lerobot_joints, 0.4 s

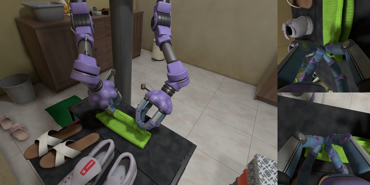R joints 16 -4 69 59 -125 44, 493 -134 71, -28 32 -91, 96 8 -27, 3, tips 0 -13 175, 11 0 174, 2 10 173, -12 -6 174. L joints 20 -9 53 58 -68 -6, 643 -23 70, 28 -67 -69, -92 1 -39, 5, tips 0 14 175, 6 2 170, 1 -11 173, -11 -3 173. Camera 1047 -163 572, -77 23 -60, 25 97 5
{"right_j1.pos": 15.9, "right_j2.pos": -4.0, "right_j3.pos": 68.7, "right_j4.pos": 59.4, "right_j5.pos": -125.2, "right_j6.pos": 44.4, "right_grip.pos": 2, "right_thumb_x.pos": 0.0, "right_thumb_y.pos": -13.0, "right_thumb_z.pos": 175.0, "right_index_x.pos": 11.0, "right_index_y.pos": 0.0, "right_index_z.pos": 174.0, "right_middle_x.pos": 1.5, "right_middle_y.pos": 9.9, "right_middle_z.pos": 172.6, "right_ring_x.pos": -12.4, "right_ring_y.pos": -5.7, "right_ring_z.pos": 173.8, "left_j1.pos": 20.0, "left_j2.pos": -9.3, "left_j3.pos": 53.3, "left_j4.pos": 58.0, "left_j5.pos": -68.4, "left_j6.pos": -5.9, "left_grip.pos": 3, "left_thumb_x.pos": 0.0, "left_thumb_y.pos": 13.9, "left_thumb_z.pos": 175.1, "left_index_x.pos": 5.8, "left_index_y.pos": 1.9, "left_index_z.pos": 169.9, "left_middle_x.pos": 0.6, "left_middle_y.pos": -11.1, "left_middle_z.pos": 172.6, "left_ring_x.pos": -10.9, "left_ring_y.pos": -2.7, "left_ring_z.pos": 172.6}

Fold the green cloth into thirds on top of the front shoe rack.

{"right_j1.pos": 17.9, "right_j2.pos": -2.7, "right_j3.pos": 64.0, "right_j4.pos": 54.6, "right_j5.pos": -118.6, "right_j6.pos": 38.1, "right_grip.pos": 0, "right_thumb_x.pos": 0.0, "right_thumb_y.pos": 3.1, "right_thumb_z.pos": 164.2, "right_index_x.pos": -13.8, "right_index_y.pos": -0.1, "right_index_z.pos": 156.0, "right_middle_x.pos": -0.1, "right_middle_y.pos": -12.0, "right_middle_z.pos": 157.5, "right_ring_x.pos": 11.6, "right_ring_y.pos": 0.1, "right_ring_z.pos": 157.0, "left_j1.pos": 25.6, "left_j2.pos": -10.7, "left_j3.pos": 42.2, "left_j4.pos": 54.9, "left_j5.pos": -61.2, "left_j6.pos": -9.6, "left_grip.pos": 0, "left_thumb_x.pos": 0.0, "left_thumb_y.pos": -3.1, "left_thumb_z.pos": 163.9, "left_index_x.pos": -10.0, "left_index_y.pos": -0.1, "left_index_z.pos": 158.5, "left_middle_x.pos": -0.4, "left_middle_y.pos": 9.8, "left_middle_z.pos": 158.2, "left_ring_x.pos": 11.0, "left_ring_y.pos": 0.2, "left_ring_z.pos": 158.1}
